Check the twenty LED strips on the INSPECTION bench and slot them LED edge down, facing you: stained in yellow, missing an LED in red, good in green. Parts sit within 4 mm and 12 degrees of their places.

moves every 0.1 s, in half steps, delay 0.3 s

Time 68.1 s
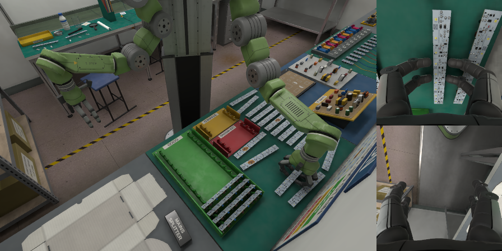C548 R381650401500600500578500438126t518426647i518574647m482574647r482426647e438610447 L598688342500600500563500423028t518522631i518478630m482478631r482522630e567612412

hold
L501500502t500494500i500505500m500505500r500495500
hold
L501500502m500505500
Lt500502500i500501500m500501500r500499500
Lt500500498i500504498m500503498r500497498
Lt500497498i500507497m500506497r500494497
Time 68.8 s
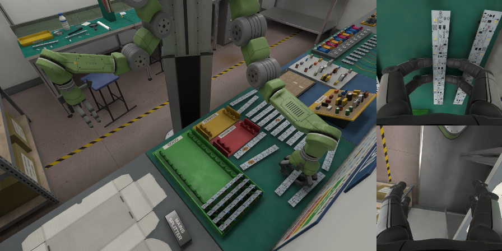C548 R381650401500600500578500438126t518426647i518574647m482574647r482426647e438610447 L598688342500600500563500423024t518519631i518480630m482480631r482520630e568612412

Lt500495498i500508496m500508496r500492496
L499498503t500498499i500504498m500504498r500495498
L499488503
L499472503i500503499
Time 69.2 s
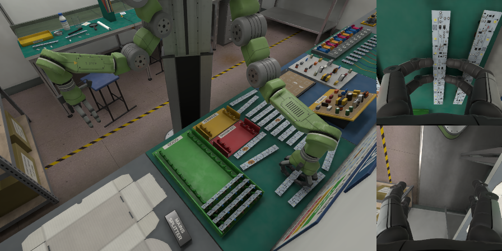C548 R381650401500600500578500438126t518426647i518574647m482574647r482426647e438610447 L599688342500600500563500423020t518518630i518482630m482482630r482518630e568612412

L501442502
L494422501497502499500
L465420496491502494500
L429434492484500486500
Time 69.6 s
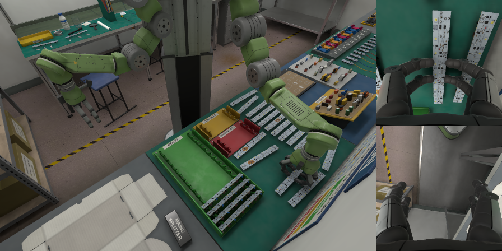C548 R381650401500600500578500438126t518426647i518574647m482574647r482426647e438610447 L599685342500600500563500423019t518518630i518483630m482483630r482517630e567612412

L404458488477500481500
L390478485473500479500
L383492485472500477500
L385498484471500476500
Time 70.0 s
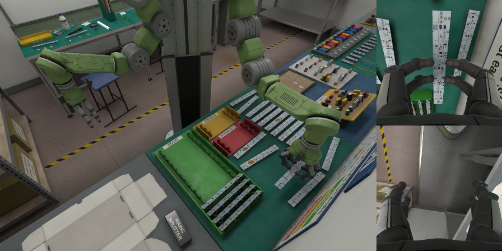C548 R381650401500600500578500438126t518426647i518574647m482574647r482426647e438610447 L594672341503600495563494422019t518518630i518483630m482483630r482517630e562615417

L385502484469500477500
L386502486470500478500
L386502486470502478500
L386500483472502477500
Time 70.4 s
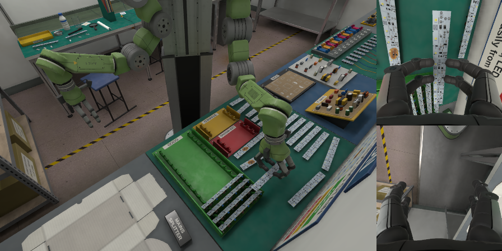C548 R381650401500600500578500437126t518426647i518574647m482574647r482426647e438610447 L572668338519595477560470426019t518518630i518483630m482483630r482517630e549622429

L386504483471500476500
L391508482470500478500
L411524489475500482500
L435536493483502487500
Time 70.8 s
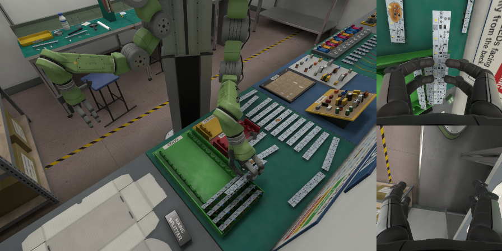C548 R381650401500600500578500438126t518426647i518574647m482574647r482426647e438610447 L546668333536582456551443436019t518518630i518483630m482483630r482517630e540626436

L467538497
L490532499496500500500
L504520502
hold
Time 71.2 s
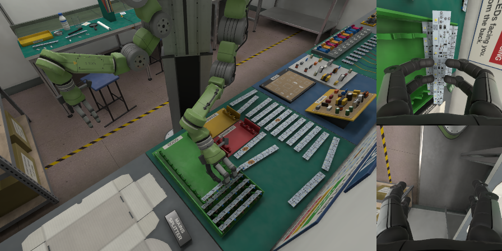C548 R381650401500600500578500438126t518426647i518574647m482574647r482426647e438610447 L527672330546568443542426447019t518518630i518483630m482483630r482517630e533625435

hold
L501498502
hold
hold
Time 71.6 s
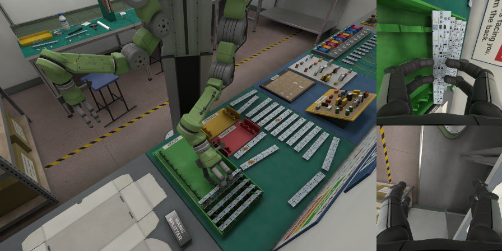C548 R381650401500600500578500438126t518426647i518574647m482574647r482426647e438610447 L526677330547566441542425449019t518518630i518483630m482483630r482517630e532625434

hold
hold
hold
L504498502
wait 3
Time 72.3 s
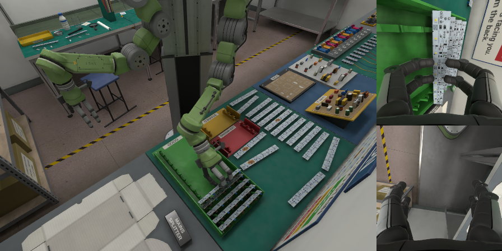C548 R381650401500600500578500438126t518426647i518574647m482574647r482426647e438610447 L526677330546567442542425448019t518518630i518483630m482483630r482517630e532625434

L499504505
L495510510
L492514514
L492514514
L493514511
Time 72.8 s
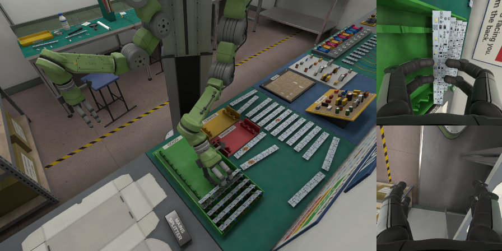C548 R381650401500600500578500438126t518426647i518574647m482574647r482426647e438610447 L525677330546567442542425448019t518518630i518483630m482483630r482517630e532626434

L495512510
L497508507
L500502504
hold
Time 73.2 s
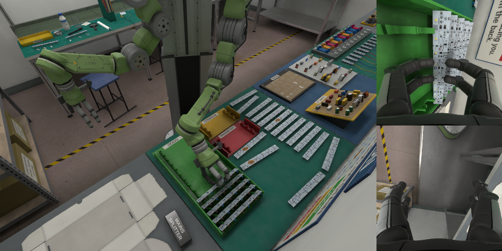C548 R381650401500600500578500438126t518426647i518574647m482574647r482426647e438610447 L524680332547566442542425448019t518518630i518483630m482483630r482517630e532626435

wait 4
Li500501500m500501500r500498500
L500500504t500499500i500500501m500499500r500499500
Lt500501500i500499500r500501500
L501500506t500502500i500498500m500498500r500502500
L496492509t500503500i500497500m500497500r500503500
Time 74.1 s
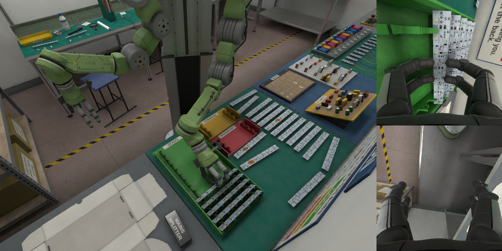C548 R381650401500600500578500438126t518426647i518574647m482574647r482426647e438610447 L523681333546567442542425448019t518518630i518484630m482484630r482518630e532626436

L492478514i500497500m500497500
L492454517t500502500i500497500
L496438521504500502500i500497500m500498500r500501500
L519444531513498511500
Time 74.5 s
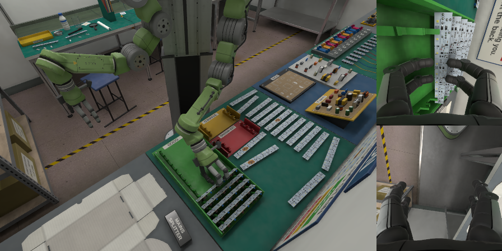C548 R381650401500600500578500438126t518426647i518574647m482574647r482426647e438610447 L523680334546567442542425448023t518521630i518482630m482481630r482520630e532626436

L541462543523498519500r500501500
L552480550528498523500m500499500
L555486551529498524500
L556492553529498524500m500499500
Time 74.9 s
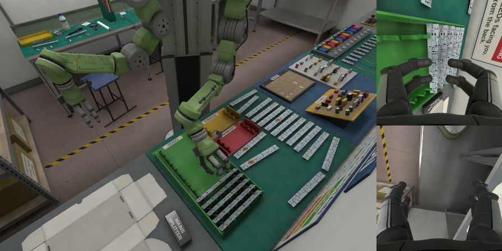C548 R381650401500600500578500438126t518426647i518574647m482574647r482426647e438610447 L523671338544570444544429445028t518522630i518479630m482479630r482521630e534627440

Re500498500 L556496553529500524500e522506513
L554498554531500523500
L556500553531498523500
L561502557530498522500
